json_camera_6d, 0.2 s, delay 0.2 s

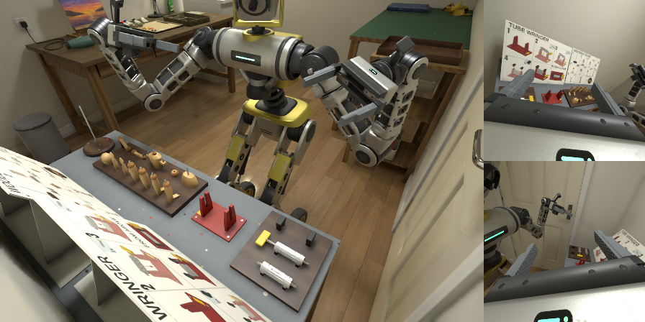R -211 -297 657, 88 33 -34, -43 26 -87, 110. L 166 -121 506, -89 40 -21, -45 -74 50, 110. Camera 558, -3 -77 -64
{"right": {"position": [-0.211, -0.297, 0.657], "rotation": [0.200, -0.908, -0.368, -0.430, 0.257, -0.866], "gripper": 0.110}, "left": {"position": [0.166, -0.121, 0.506], "rotation": [-0.049, -0.540, -0.841, -0.449, -0.740, 0.501], "gripper": 0.110}}

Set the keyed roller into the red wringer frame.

{"right": {"position": [-0.211, -0.297, 0.657], "rotation": [0.200, -0.908, -0.369, -0.430, 0.257, -0.865], "gripper": 0.110}, "left": {"position": [0.121, -0.040, 0.523], "rotation": [-0.213, -0.445, -0.870, -0.599, -0.644, 0.476], "gripper": 0.082}}
